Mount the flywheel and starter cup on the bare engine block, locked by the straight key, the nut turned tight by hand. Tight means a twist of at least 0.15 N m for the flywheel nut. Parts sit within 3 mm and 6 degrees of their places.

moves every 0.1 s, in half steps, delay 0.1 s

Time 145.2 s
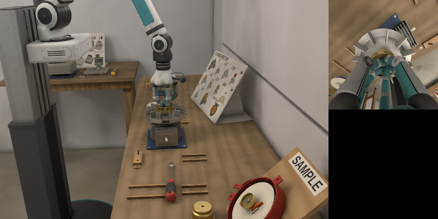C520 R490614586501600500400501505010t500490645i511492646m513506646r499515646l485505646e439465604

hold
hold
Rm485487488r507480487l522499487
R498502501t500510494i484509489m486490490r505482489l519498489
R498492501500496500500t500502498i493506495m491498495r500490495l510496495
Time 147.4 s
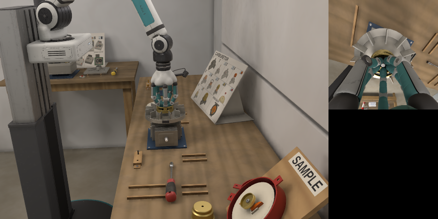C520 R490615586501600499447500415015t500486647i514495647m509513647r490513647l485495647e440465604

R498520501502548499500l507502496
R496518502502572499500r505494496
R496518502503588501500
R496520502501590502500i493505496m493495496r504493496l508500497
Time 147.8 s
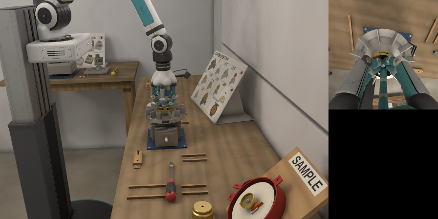C520 R490615586501600499418501443011t500489645i512494646m511509645r493513645l485498645e439466604

R496520502501584502500t500503498i492505495m491495495r503491496l510499496
R495520502501568502500t500504498i491505495m491494495r503489495l512498495
R496520502501550502500t500505497i490505494m490493494r503488494l513497494
R496520502500528500500i489506494r503486493l514496493
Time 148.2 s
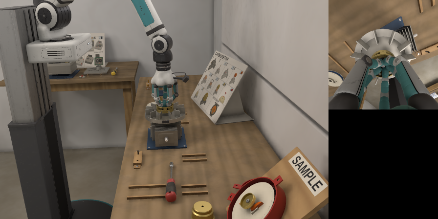C520 R490615586501600499400501495011t500489644i511494645m511508645r496515645l484503645e440466604

Rt500506497i488507493m488492493l516496493
Rt500507497i487507492m487492492r503484492l517496492
Rt500508496i486508491m487491491r504483491l518496491
R496516502t500507496m488490491r504484491l517498491
R496498502t500494501i500503498m497502498r496495497l505495497
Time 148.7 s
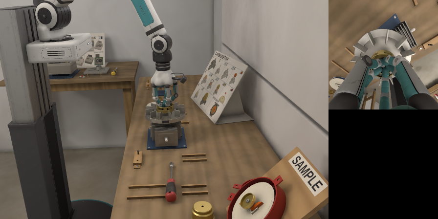C520 R490615586501600499400501502010t500489644i511493645m512507645r497515645l484503645e439465604

R496476502t500473505i528494504m514525504r480518503l478486503
R499464503t500455504i541490503m526541503r472533503l459480502
R496462502t500456501i544487502m524537502r474531503l462483503
R486452504499500494500t500467499i530491499m516525499r481524499l472488499
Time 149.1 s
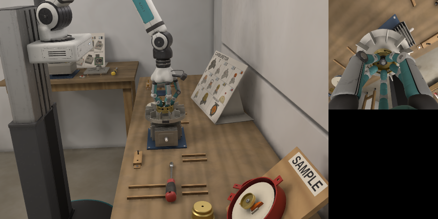C520 R490609587501600499400501502082t500450649i545486648m530539649r474539648l453486648e436461606

R476438506496500486500t500487498m507512498
R466434511493500479500
R460444514492500477500
R467460510494500481500r499501500
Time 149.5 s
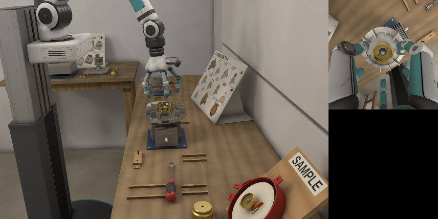C520 R485597588512599495401513502109t500437647i560481647m537550647r464550647l441481647e422449610

R481476506497500488500
R492488501
hold
hold
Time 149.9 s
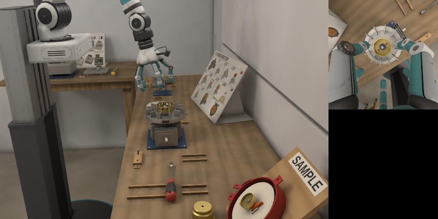C520 R481593590520598493402520502110t500437647i560481647m537551647r463551647l440480647e417446612

hold
hold
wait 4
B500498500
B501493500
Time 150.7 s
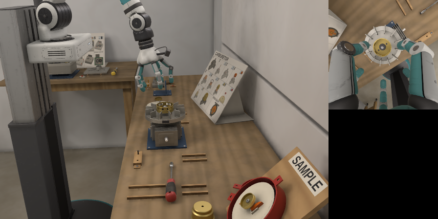C520 R482593589520598493402520502110t500437647i560481647m537551647r463551647l440480647e417446612

B502485501
B504476501
B505467501
B505460501
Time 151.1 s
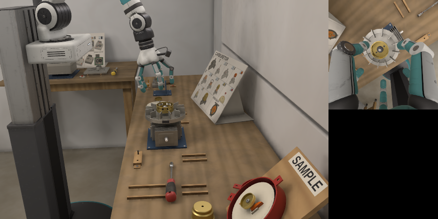C520 R483593582520598493402520501110t500437647i560481647m537551647r463551647l440480647e418446602

B506454501
B507449502
B508444502
B509439502
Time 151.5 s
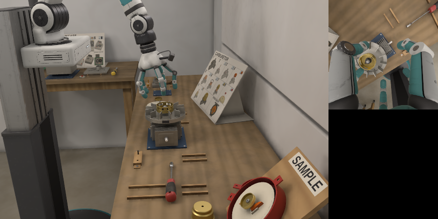C520 R485593561520598493402520501110t500437647i560481647m537551647r463551647l440480647e421446580

B509435502
B509433502
B509432502
B510431502
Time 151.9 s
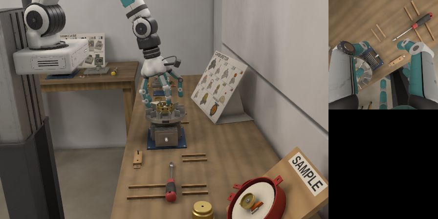C520 R490593529520598493402520500110t500437647i560481647m537551647r463551647l440480647e425446551

B510432502
B509434502
B509436502
B508440502
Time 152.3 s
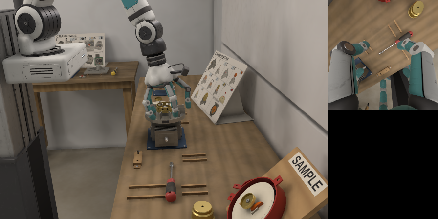C520 R494593504520598494402520500110t500437647i560481647m537551647r463551647l440480647e429446522

B508444502
B507449502
B506455502
B505463501
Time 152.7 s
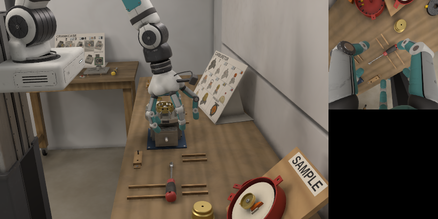C520 R498593480520598494402520499110t500437647i560481647m537551647r463551647l440480647e433446499

B504470501
B503477501
B502485501
B501493500
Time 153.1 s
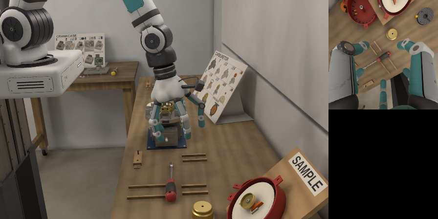C520 R499593468520598494402520499110t500437647i560481647m537551647r463551647l440480647e434446489

hold
hold
hold
hold
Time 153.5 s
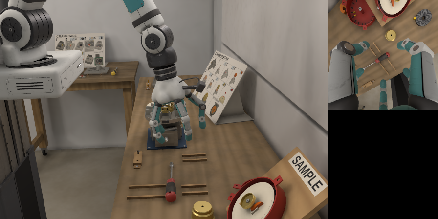C520 R499593468520598494402520499110t500437647i560481647m537551647r463551647l440480647e434446488

hold
R503502501
R511508506500498500500
R525518513498492501500
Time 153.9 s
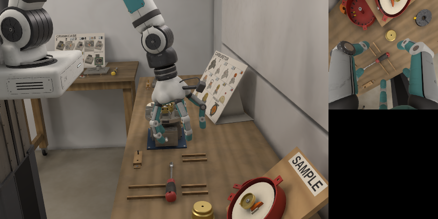C520 R500593468520598494402520499110t500437647i560481647m537551647r463551647l440480647e436447488

R536526517497482503500
R548534518496468506500
R554540522494454507500
R555540524493444510500
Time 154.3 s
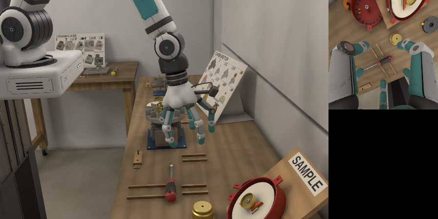C520 R510600472517598495403516480110t500437647i560481647m537551647r463551647l440480647e447454489

R552538523493436510500
R548536520493434510500
R546536519494434511500
R546536519496432511500
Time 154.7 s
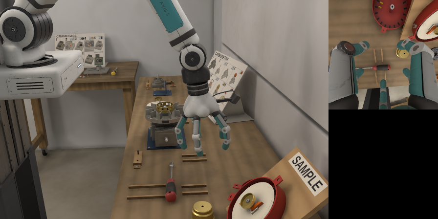C520 R521609477511599496423506436110t500437647i560481647m537551647r463551647l440480647e458464490

R546536519498432510500
R548538518500434509500
R548542520501434508500
R549548522501440506500
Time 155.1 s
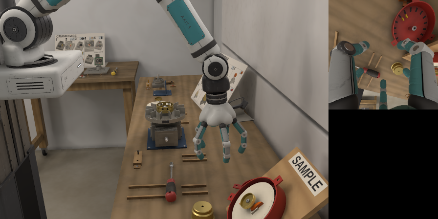C520 R532618481504600499464500407110t500437647i560481647m537551647r463551647l440480647e468477491

R549550522500450504500
R541548517501466502500
R529544511501480502500
R513532505
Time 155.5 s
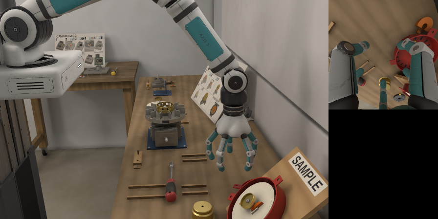C520 R542629486500600500497500400110t500437647i560481647m537551647r463551647l440480647e475491493

R503520501
R499508498501500497500
R497502499
hold
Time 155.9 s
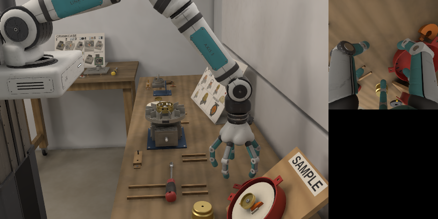C520 R543633486500600500499500400110t500437647i560481647m537551647r463551647l440480647e476494493

hold
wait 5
R497508499
R497520499
R497534499
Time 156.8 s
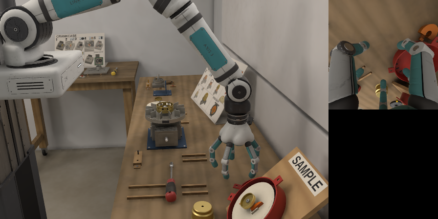C520 R543635486500600500499500400110t500437647i560481647m537551647r463551647l440480647e476495493

R496544500
R491536504500500500500
R485522511
R481508515
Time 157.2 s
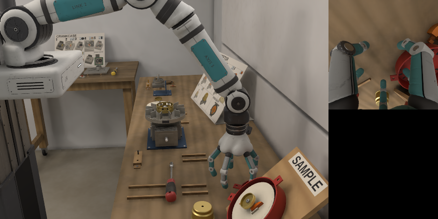C520 R542643487500600500499500400110t500437647i560481647m537551647r463551647l440480647e478501493

R476502520
R478498523
R477498526m498498500
R477498532
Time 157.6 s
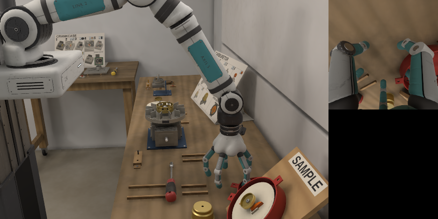C520 R537644492500600500499500400112t500437647i560481647m539553646r463551647l440480647e477498496

R477498541m497498500
R478498549m497497500
R477498552
R478498554
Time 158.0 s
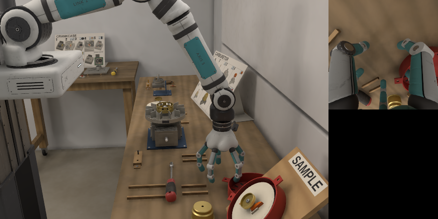C520 R533644501500600500499500400111t500437647i560481647m538553646r463551647l440480647e477495502

R477498552m498497501
R477498552m498496501
R477498552
R479498551
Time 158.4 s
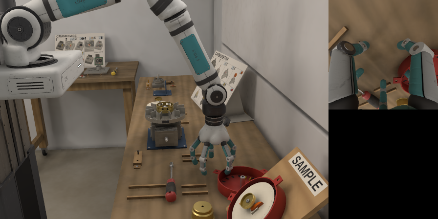C520 R529644513500600500499500400110t500437647i560481647m537551647r463551647l440480647e476493510

R480498548m498497500
R484498538
R488498523
R495492504m499498499
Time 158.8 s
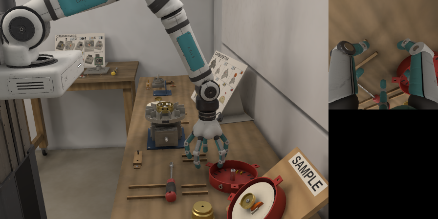C520 R525644523500600500499500400109t500437647i560481647m536550647r463551647l440480647e475492515

R501482493
R503466492
R502456495m501501500
R498462496m502502500
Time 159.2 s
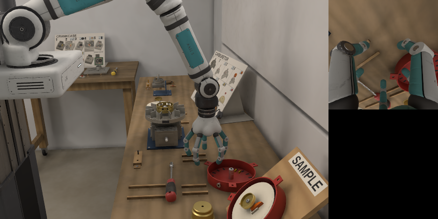C520 R526639523500600500499500400108t500437647i560481647m535548646r463551647l440480647e473488514

R498474496
R499486498m501502500
hold
hold
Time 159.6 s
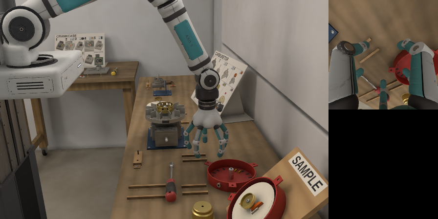C520 R526634522500600500499500400110t500437647i560481647m537551646r463551647l440480647e472485514

hold
R498498496
hold
R498498495
hold
R498498496
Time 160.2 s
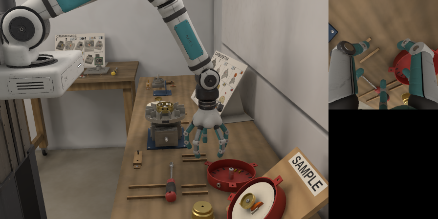C520 R526634522500600500499500400110t500437647i560481647m537551646r463551647l440480647e472485514

R499498498
hold
R499498498t500502500i499500500m499498500r501499500l502501500
R506496493t500505500i495501500m497495500r503496500l505502500
R515494484t500508500i492502500m495493500r505493500l508503500
R531490471500498500500t500510500i490503500m494491500r506491500l510503500
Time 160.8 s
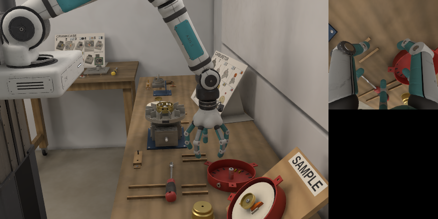C520 R527634521500600500499500400104t500440647i558481647m535548646r465549647l443481647e472485513

R547488459499496498500t500511500i489504500m493491500r507490500l511504500
R566484446500490496500t500512500i489504500m493490500r507490500l511504500
R577484437501486493500t500512500i489504500m493491500r507490500l511504500
R580484431500482491500t500511500i489504500m493491500r507491500l511504500
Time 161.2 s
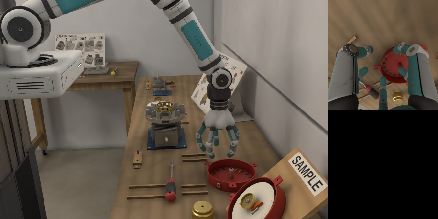C520 R539631511502600500505500400077t500454647i545485647m527538646r473538647l455486647e475490506

R582486430498478490500t500504499i494502499m497496499r504495499l506502499
R585490431498478490500t500512497i483505495m490486495r510486495l516505495
R583494432498478490500t500502500i498500500m499499500r501498500l502500500
R583500432498482490500t500504499i494502499m497496499r503495499l505501499
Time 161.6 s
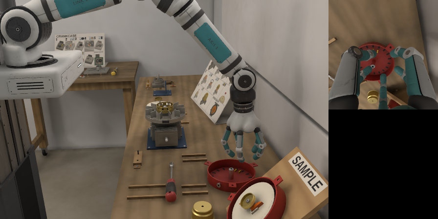C520 R558629496508600500520498402051t500465645i532490645m519527644r481527645l468490644e478499498

R578506434499484492500t500497501i504499502m503504502r497504502l495498502
R565518444499488494500t500498501i503499501
R549526458
R527526477498498496500m501501501
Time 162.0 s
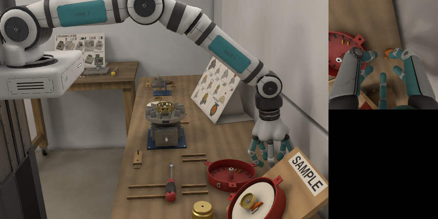C520 R575632483513599501531497405056t500464646i534489646m521529646r479529646l466489646e480518492

R509520491
hold
R498500501
hold
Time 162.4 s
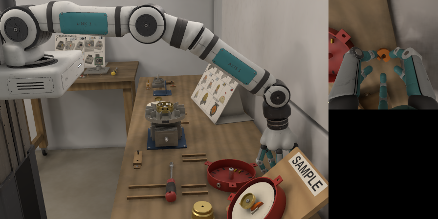C520 R577636481514599500531496405057t500463647i535489646m522530647r479529646l465488646e481523491

R497500499
hold
hold
hold
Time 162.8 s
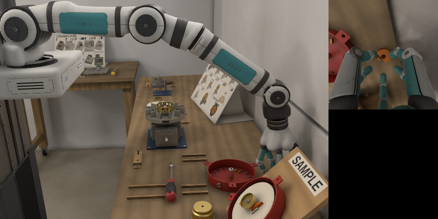C520 R577636481514599500531495405057t500463647i535489646m522530647r479529646l465488646e481523491

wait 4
R496498502
hold
hold
R498496501
hold
R497498499
R499506498501500502500
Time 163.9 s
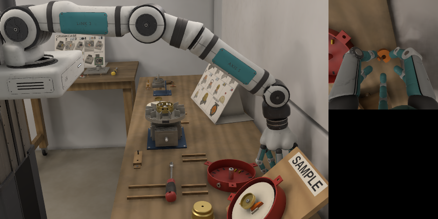C520 R577636482514599500531495405057t500463647i535489646m522530647r479529646l465488646e481523492

R502516499
R504524500501500502500
R505528502501500502500
R503528501501500502500
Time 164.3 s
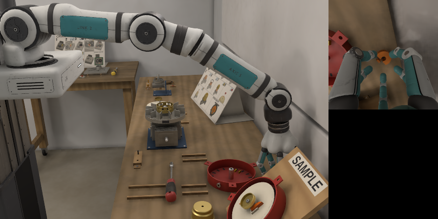C520 R578641482512599500531497405057t500463647i535489646m522530647r479529646l465488646e480534492

R500524500
R497518499
R496514500
R496506500
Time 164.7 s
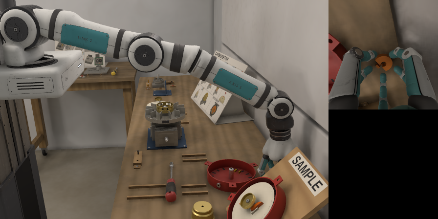C520 R579646482511599501531497405057t500463647i535489646m522530647r479529646l465488646e478546492

hold
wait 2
Rt500503500i497501500m498497500r502498500l502501500
Rt500507500i494502500m496494500r504495500l506502500
Rt500510500i491503500m494492500r506492500l509503500
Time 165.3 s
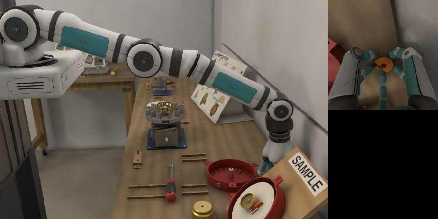C520 R579647482512599501531497405052t500466647i533489647m520528647r480528646l467489646e477547492

Rt500511500i489504500m493491500r506491500l510504500
Rt500501500i493502500m499499500r502497500
Rt500503498i496501498m497494497r501498498l502501498
Rt500506496i493502495m494488493r504495496l506502496
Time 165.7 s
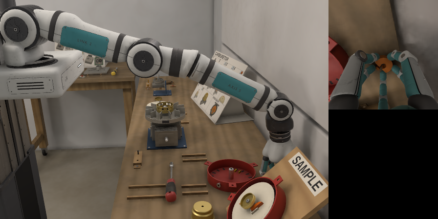C520 R579647482512599501531497405041t500471647i525491647m517525647r484522646l475492646e477546492

Rt500507496i494503495m493489494r506493495l506502496
Rt500508496i494504496r507493496l506502497
Rm493490495
hold
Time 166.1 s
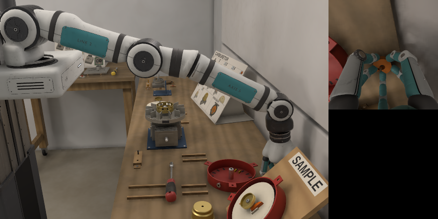C520 R579647482512599501531497405038t500472646i524491645m516523646r484520645l478493643e477547492

hold
R496492500r507495496
R496486500
R493472499
R490464498
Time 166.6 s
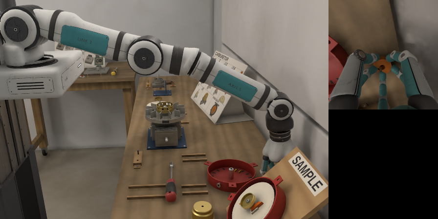C520 R579645482512599501531497405038t500473645i524491645m516523646r484520645l478493643e479539492

R488458499
R487462501
R493468499
R495482498
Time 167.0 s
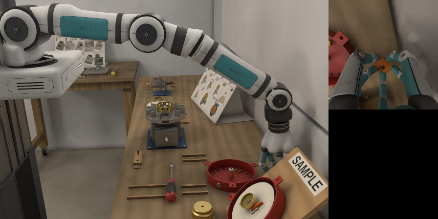C520 R577636482512599501531497405038t500473645i524491645m516523646r484520645l478493643e481526492

R496492500
hold
Ri495504498r508496497l504501498
R497496499
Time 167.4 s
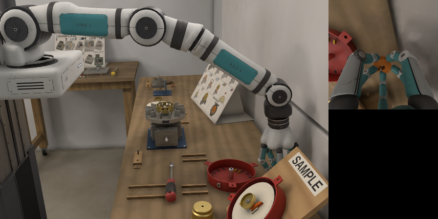C520 R577636482512599501531497405038t500473645i524491645m516523646r484520645l479493643e481524492

hold
R495496509500498500500
R494494520500496500500
R490492540498492501500
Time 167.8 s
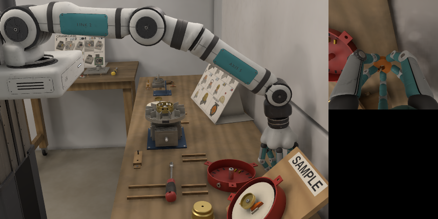C520 R577635484512599501533497406038t500473645i524491645m517523646r484521645l479494643e481523493

R485490559498490501500
R480488582500486500500
R478486596501484502500i495505498m492489494l504500498
R475486606501482502500
